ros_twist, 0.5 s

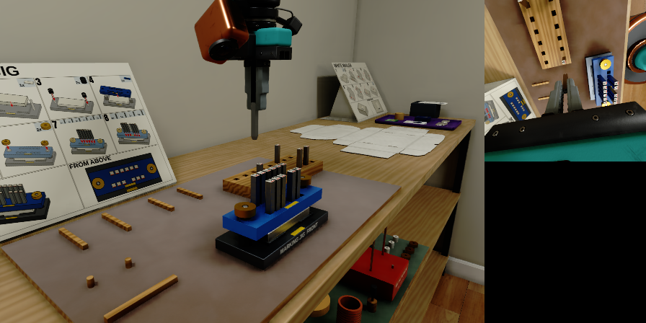R 637 -212 193, 1 0 -100, -100 2 -1, 9. Camera 288 272 258, 60 -75 -28, -79 -62 -1

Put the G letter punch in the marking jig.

twist: {linear: {x: -0.185, y: 0.069, z: -0.045}, angular: {x: 0.00, y: 0.00, z: 0.00}}
gripper: {position: 0.000}
